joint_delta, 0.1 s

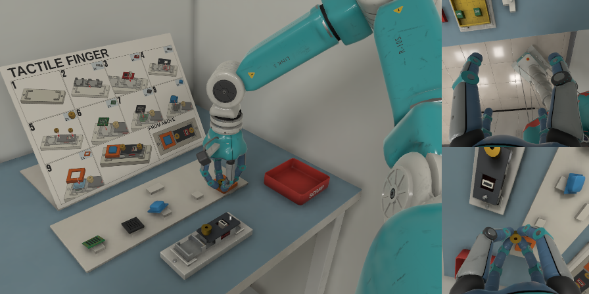R joints 9 119 -44 105 -65 51 -122, 277 -613 66, 1 -1 -100, 45 -89 1, 12, tips 0 -13 123, 13 0 123, 0 13 123, -12 0 123. L joints 106 18 -66 74 -77 100 -9, 416 -49 260, 0 0 -100, 0 -100 0, 126, tips 0 73 123, 73 0 123, 0 -73 123, -73 0 123. Torso joints 473. Camera 208 36 536, 10 -85 -51, -99 -14 4

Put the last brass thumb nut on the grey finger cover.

R517528477576481470292488t500512494i483500491m500484491r516500491 L500500500500500500500500
